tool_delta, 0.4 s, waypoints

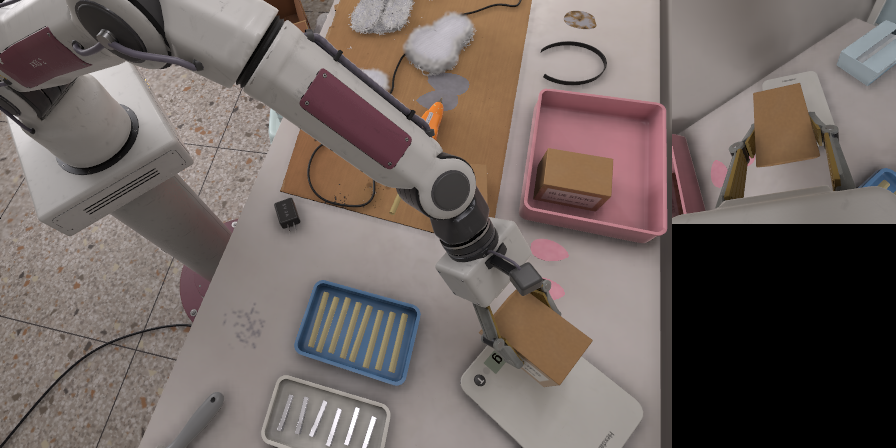R 196 600 96, 49 72 -49, -70 0 -71, 77. Camera 721, -12 90 42, 99 13 0

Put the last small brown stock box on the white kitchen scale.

R529500561496501504496
